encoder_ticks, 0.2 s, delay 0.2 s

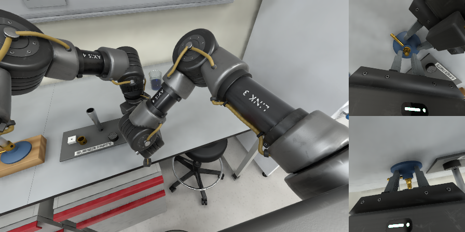R joints 98 -10 -128 105 -66 -45 -156, 548 -5 26, 71 7 -70, -9 100 0, 40. L joints 108 -11 -132 70 -51 30 -153, 582 -3 73, 1 0 -100, -52 86 -1, 24. Torso joints 778. Camera 126 -22 576, 65 -18 -73, -27 -96 0
3162,1935,589,3246,1292,1536,272,40,3274,1925,545,2849,1469,2393,302,24,778

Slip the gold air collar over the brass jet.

3160,1937,587,3242,1298,1539,263,40,3308,2041,669,2904,1317,2366,734,51,778
